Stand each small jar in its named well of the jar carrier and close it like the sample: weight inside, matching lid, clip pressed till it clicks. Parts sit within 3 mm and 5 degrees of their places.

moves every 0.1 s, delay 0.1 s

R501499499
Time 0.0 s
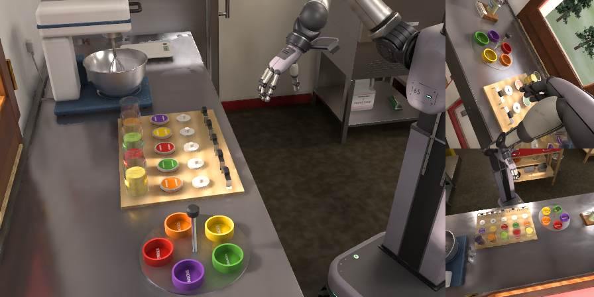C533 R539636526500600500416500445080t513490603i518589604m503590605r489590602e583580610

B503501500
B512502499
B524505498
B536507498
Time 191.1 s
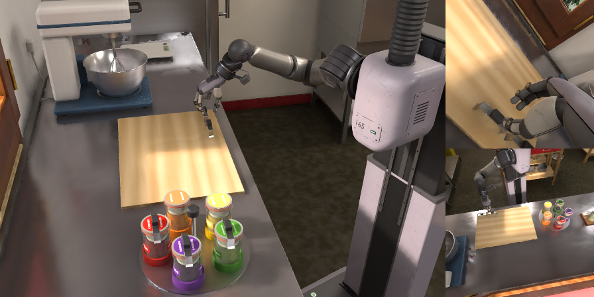C533 R490674574500600500402500480022t513522605i520557605m505557605r492534555e574660610

hold
hold
R500512499
R500524499e508507497
R500530499e510508496
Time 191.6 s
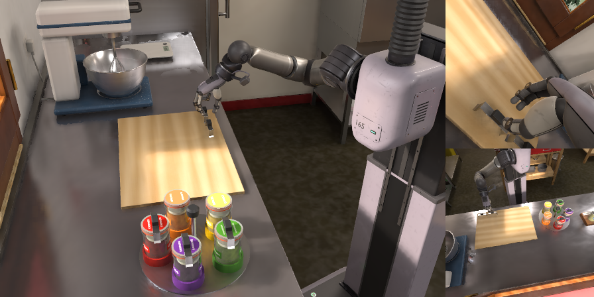C533 R490676574500600500402500480022t513522605i520557605m505557605r492534555e574660610

R500526499e508507496
R500517499
hold
hold
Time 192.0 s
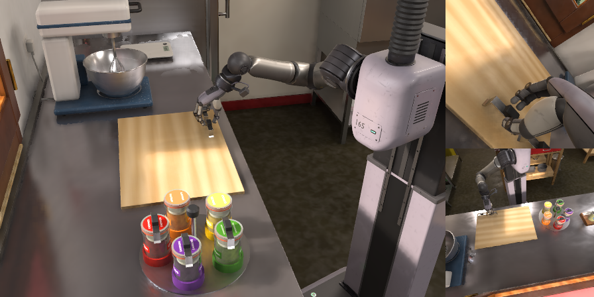C533 R490684574500600500402500480022t513522605i520557605m505557605r492534555e577663609

Rt500504500i500495500m500495500
Rt500505500
Rt500505500i500494500m500495500
Rt500505500i500494500m500494500
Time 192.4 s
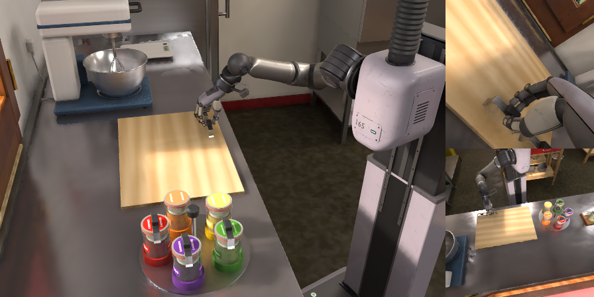C533 R490685574500600500402500480015t513526605i520553605m505553605r492534555e577663609

Rt500505500i500494500m500495500
Rt500503499i499498499m500499499
Rt501509497i499497498m500498498r500500499
Rt501514495i498495497m500496497r500500497
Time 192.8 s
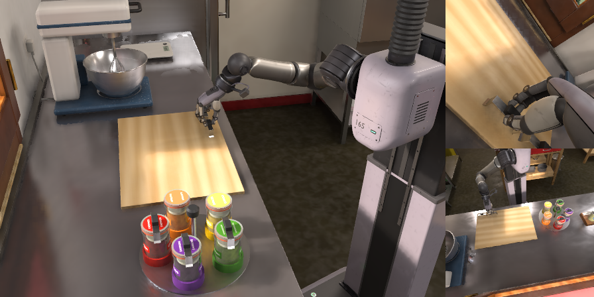C533 R490685574500600500402500480011t513527605i520550606m505551606r492534555e577663609

R500498497m500495497
R501490488t501513496i499493498m500494498
R502481476t501512496r500500498
R503477459r500500498
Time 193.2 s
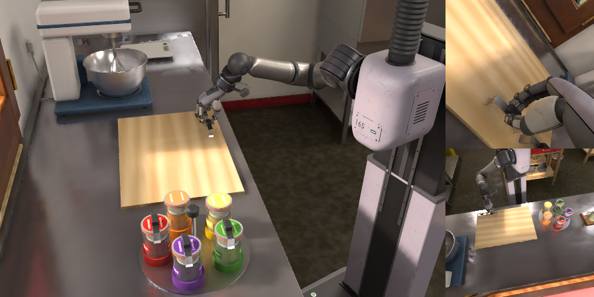C533 R490683572500600500402500480009t513529604i520550605m506551605r492534553e577663609

R503477446r500500498e465485502
R504480437e456479501
R504481434m499493497r500500498e450471499
R505482433
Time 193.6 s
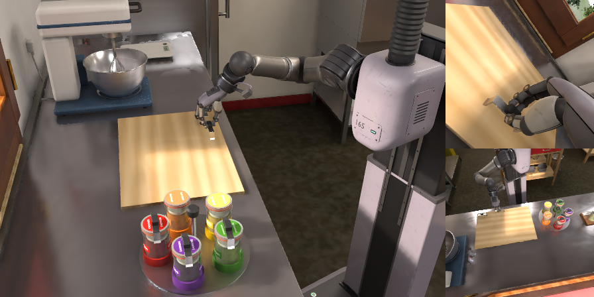C533 R491676554500600500402500480009t513528604i520550605m506551605r492534550e566658610

R505483433
R505484433r500501498
R505484434
R505484434
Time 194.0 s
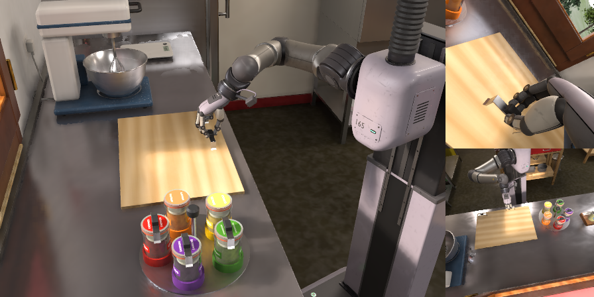C533 R493670532500600501402500480009t513528604i520550605m505550605r492535548e546640608

R506484434
R506485433t502513496m500494497r500501499e463424438
R506485431
R506486430
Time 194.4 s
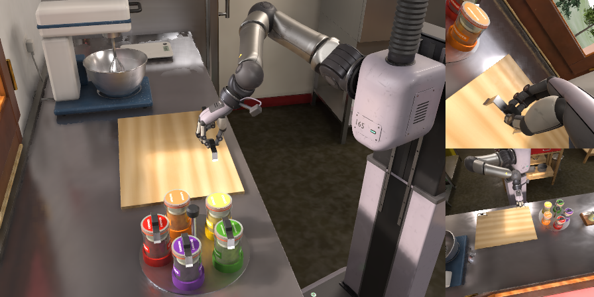C533 R494665511500600501402500480009t513528604i520550605m505550605r492536547e530609592

R506486430
R507487431
R507488431e490482433
R507489431e493489434
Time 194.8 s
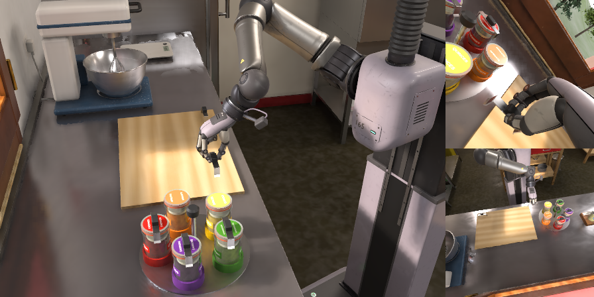C533 R496661488500600501402500480009t513528604i520550605m506550605r492536547e523594568

R507491433
R506496440
R506501450
R504503468
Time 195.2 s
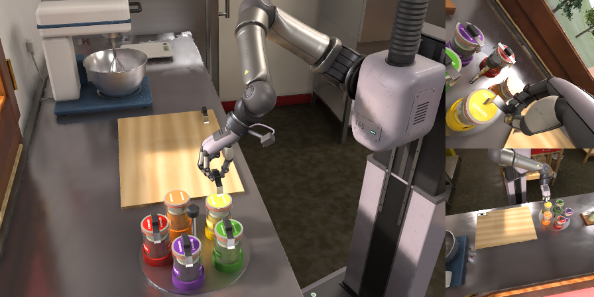C533 R498659467500600501402500480009t513528604i520550605m506550605r492536547e522591546

hold
hold
hold
hold
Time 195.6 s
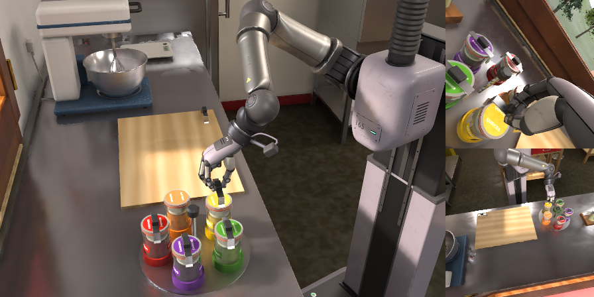C533 R498660461500600500402500480009t513528604i520550605m506550605r492536547e523592538

hold
hold
R502499501
hold
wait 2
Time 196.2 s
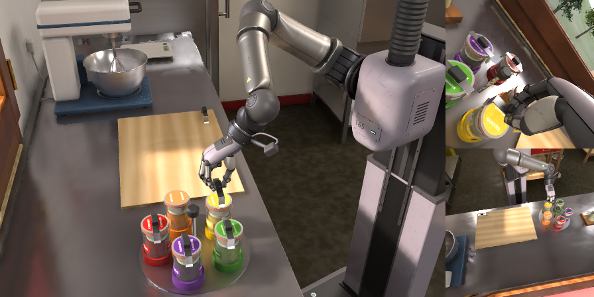C533 R499660461500600500402500480009t513528604i520550605m506550605r492536547e523592538

hold
R501502499
R502506499
R502513499
R502518499e495509497
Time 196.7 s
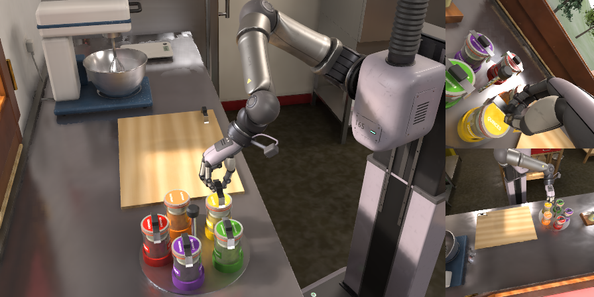C533 R499661461500600500402500480009t513528604i520550605m506550605r492536547e522592538

R501520500
R501517500t501510497i499495499m499496499
R501511500t500503499i500498499m500499499
Rt500499500i500501500m500501500
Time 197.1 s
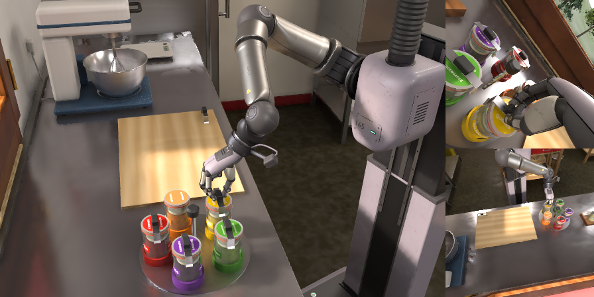C533 R499667461500600500402500480010t513528604i520550606m505551605r492536547e521595537

Rt500498500i500502500m500502500
Rt500497500i500503500m500503500
hold
Ri500502500m500501500r500500501
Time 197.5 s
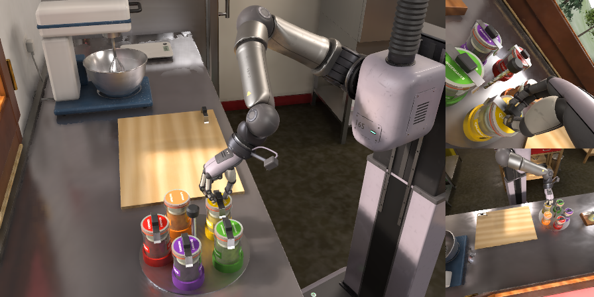C533 R499668461500600500402500480015t513525605i521553605m506553605r492536547e521595536

Rr500499504
R501497500r500499505
R501490500i499500500r500499504
R502484500r500499504
R508484500r500499504
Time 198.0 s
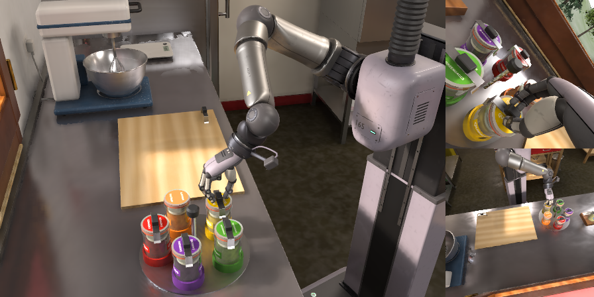C533 R499667461500600500402500480017t513524605i520554606m506554605r492535551e521595537

R514490501
R513500500
R509509500r500500501
R503515499
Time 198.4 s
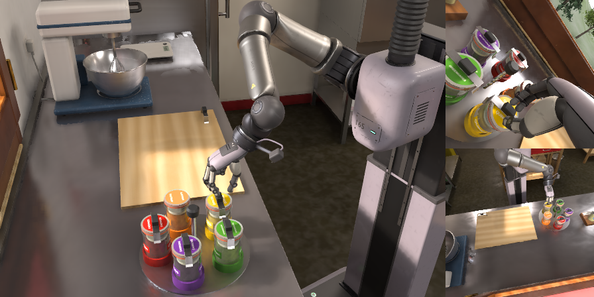C533 R502664461500600500402500480017t513524605i520554606m506554605r492534555e522592537

R501515499
R501516499m500501500
Rm500502501
hold
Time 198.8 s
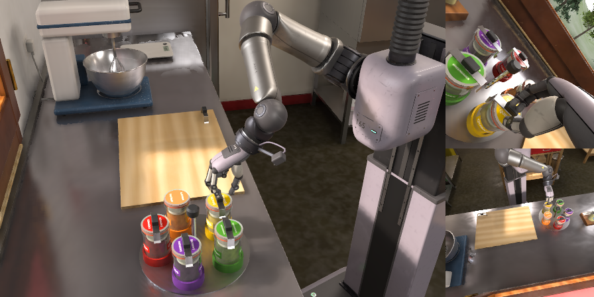C533 R502665461498600499402498480016t513524605i519553605m505553604r492534556e522593536

Ri501502501
Rm500503502
Ri501503501
R501506501m500504502e497505503
R501493503
R499485515t500498500i502506502m500507502
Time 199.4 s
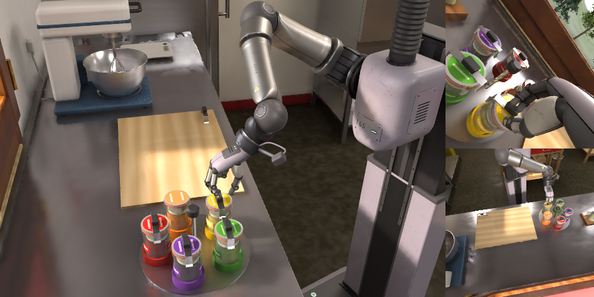C533 R502665461498600499402498480017t513524605i520554605m505554605r492534556e522593536

R496482534m500507502
R495486552t500498500i500501500m500502500
R495494564m500498499e501502566
R494500567i499498499e503510570
